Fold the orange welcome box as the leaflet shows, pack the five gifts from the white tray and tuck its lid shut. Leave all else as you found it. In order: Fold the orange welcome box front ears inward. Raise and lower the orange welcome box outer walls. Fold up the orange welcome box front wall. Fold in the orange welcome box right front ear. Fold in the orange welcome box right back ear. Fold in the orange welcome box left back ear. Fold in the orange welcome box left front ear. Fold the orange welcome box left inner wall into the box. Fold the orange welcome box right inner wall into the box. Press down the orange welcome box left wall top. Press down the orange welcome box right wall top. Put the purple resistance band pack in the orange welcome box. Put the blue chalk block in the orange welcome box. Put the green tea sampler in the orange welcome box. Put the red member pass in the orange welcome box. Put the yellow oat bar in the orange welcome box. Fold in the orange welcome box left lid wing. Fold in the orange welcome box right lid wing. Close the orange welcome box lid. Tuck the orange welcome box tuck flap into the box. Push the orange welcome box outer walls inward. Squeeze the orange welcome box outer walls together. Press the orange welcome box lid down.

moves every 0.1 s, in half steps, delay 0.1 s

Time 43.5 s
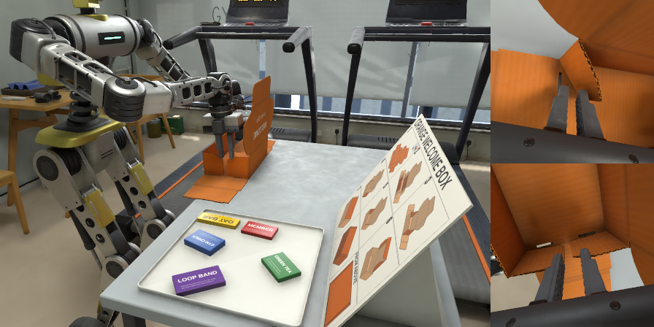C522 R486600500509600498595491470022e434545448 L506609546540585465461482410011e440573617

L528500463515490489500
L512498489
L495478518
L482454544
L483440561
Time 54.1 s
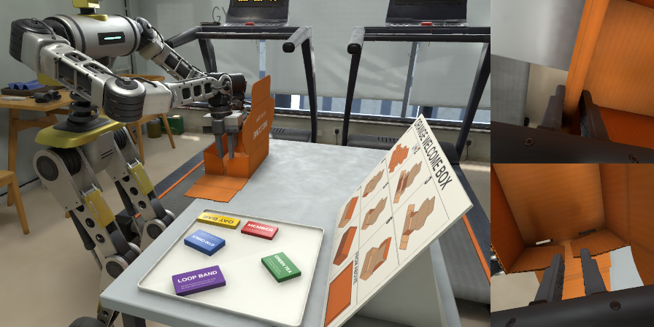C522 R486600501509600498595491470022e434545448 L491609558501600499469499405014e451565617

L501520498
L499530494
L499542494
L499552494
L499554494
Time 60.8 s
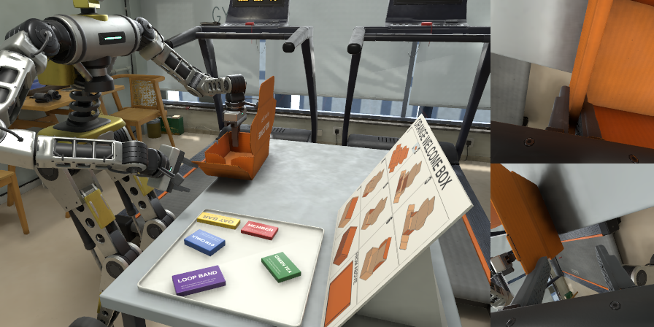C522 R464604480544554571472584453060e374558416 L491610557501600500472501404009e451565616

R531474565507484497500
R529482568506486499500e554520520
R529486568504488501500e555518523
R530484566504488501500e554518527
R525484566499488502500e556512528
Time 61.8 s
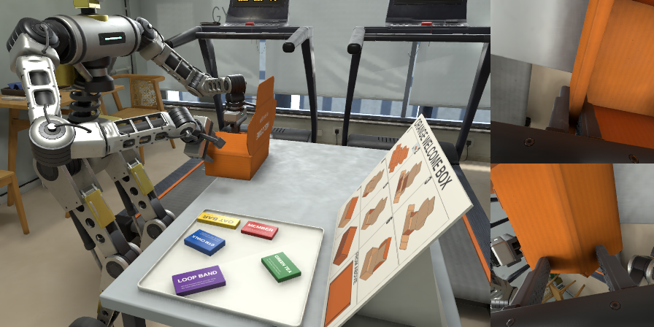C522 R476596508525566571478575438060e403561427 L491610557501600501470501405009e451565616

R504508508465498512500
R504510508465498512500
R503512507465498512500
R503512507466498511500
R501514506468496512500
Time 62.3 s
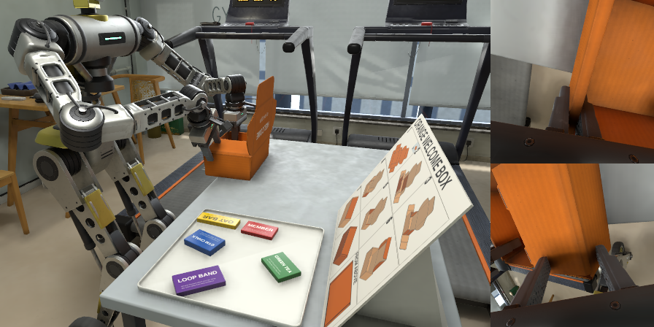C522 R476598509516588545472548417060e418555433 L491610557501600501470501405009e451565616

R501516506468498512500
R501518503465498512500
R501520503465498512500
R500522500466500511500
R497522498466500511500
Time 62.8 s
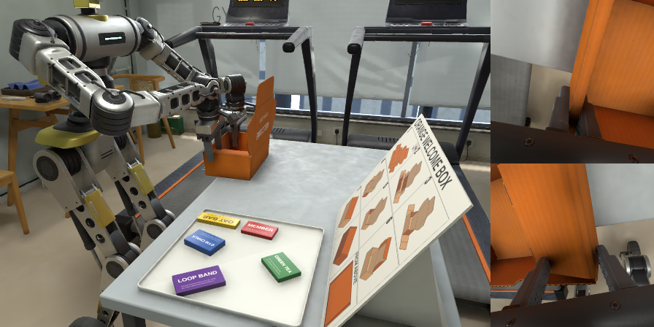C522 R477602510505599515470516406060e430550445 L491610557501600501470501405009e451565616

R495530487470500509500
R492540473481500506500e504500508
R491540470e494504491
R495522482497500501500
hold
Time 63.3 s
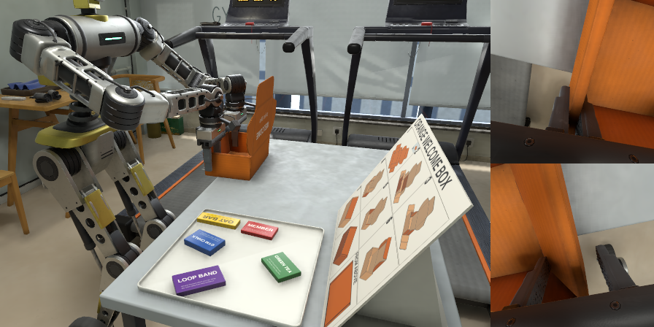C522 R475610505500600500470500405060e432549448 L491610557501600501470501405009e451565616

hold
R504500498500498500460
R506498495500498500460
R506496495499498502460
hold
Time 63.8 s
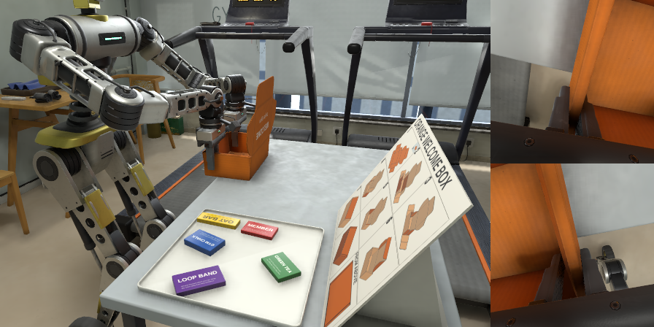C522 R476610505500600501471501404020e432549447 L491610557501600500470500404009e451565616

hold
R503504507
R501514506
R502526504
R502538504
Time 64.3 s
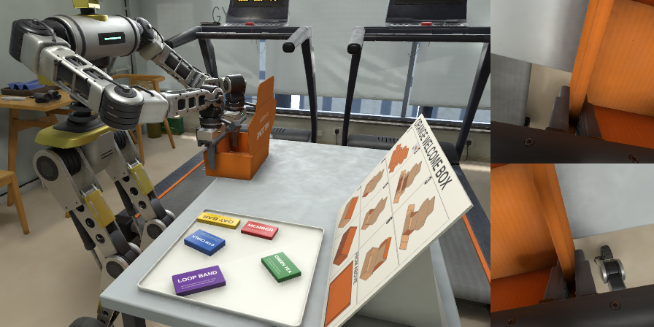C522 R476610504500600499471500404009e432549448 L491610557501600501471501404009e451565616

R502548504
R502552504
R502550504
R502538504
R502528504
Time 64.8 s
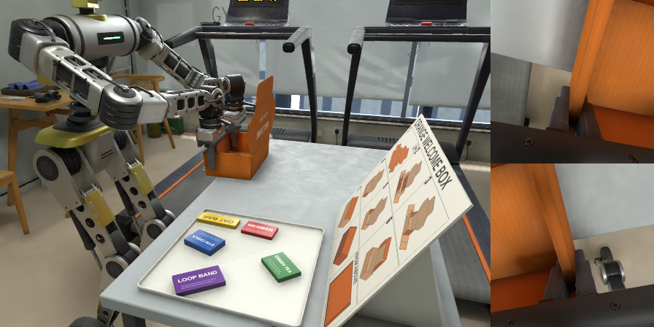C522 R476610504501600499472499404009e432549448 L491610557502600501471501404009e451565616

R502526504
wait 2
R501514506
R502500504 L496500495
R503474502 L497476493
R506446495 L500448486e522482493
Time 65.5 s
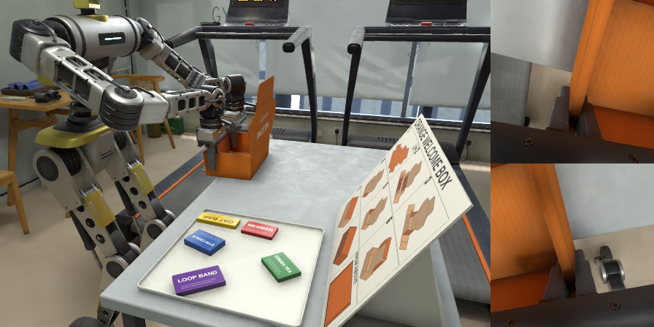C522 R476609504499600499472499404009e432549447 L491610557500600501471501404009e452565616

R514442473 L509444462e540472477
R521458449501502498500 L517460439e552468460
R529478430 L524480419e552474438
R534490419 L529492408497504501500
R535498413 L529498404
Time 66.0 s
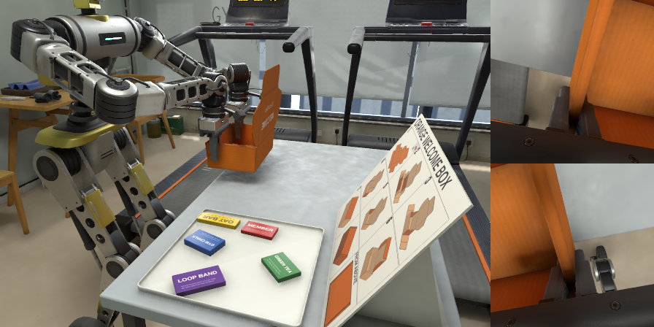C522 R480599491499600499471499404009e430543439 L496599544500600501470501405009e464559603

R535498413501502498500 L529500401
R535498413 L531500402498506499500
R535498413 L531498402
R535498413e494480481 L529498401
R535498413499502497500 L529500401
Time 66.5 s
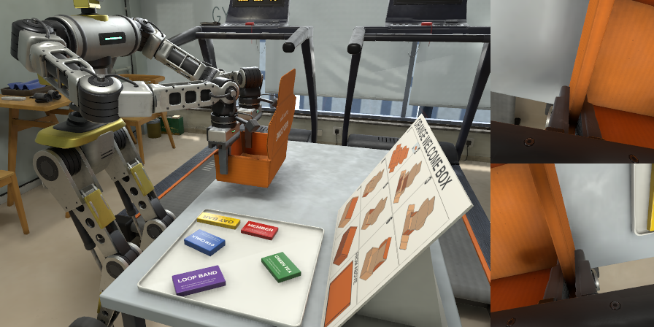C522 R489599466499600500470499405009e426539432 L505600519500600501469501405009e470555577

R534500414 L529502404
R533506423 L527506412
R524522451 L516522441498504499500
R514538480 L506538470
R508546496499502497500 L502548487
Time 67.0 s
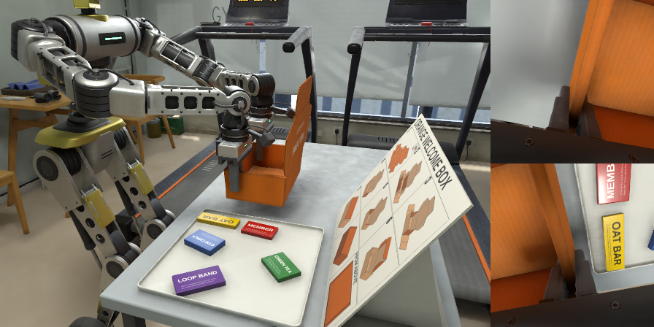C522 R495603447499600500469499405009e426539432 L512603500500600501469501405009e468547556

R506544499 L500546490
R503528502 L497528493
hold
hold
hold
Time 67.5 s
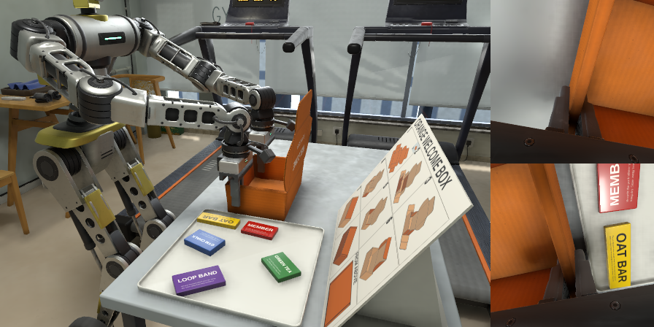C522 R496610446500600499469499405009e426542433 L513610499501600501468501405009e467548553

R504504505501500498540 L495506497499504502540
R504504505501500498540 L495506497499504502540
R502502501500500500537 L497506498499502502540
L497506498500502500540
L497506498500502500540
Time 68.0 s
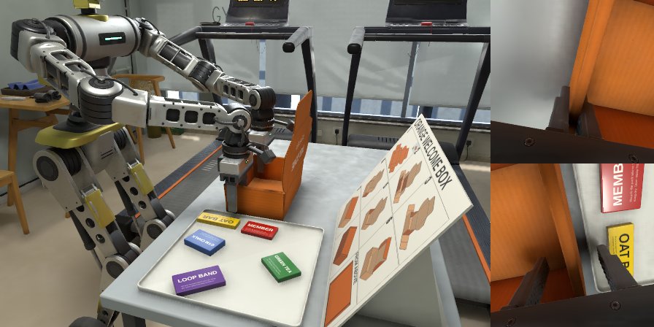C522 R496610447500600500469500405067e427542434 L513610498501600500467501406009e467548553

L497506498499500502540
L500502500499500502524
L500500500500500500500
hold
hold
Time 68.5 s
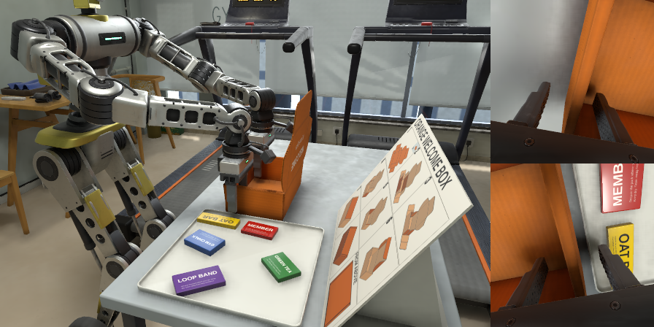C522 R496610446500600500469500405067e427542434 L512611498500600500467500406056e466548553

R500494500 L502492501
R502460501 L504458501
R503424499 L508424503500498500500
R503414499 L507414505500496500500
R499426494e500462483 L507426507500496500500
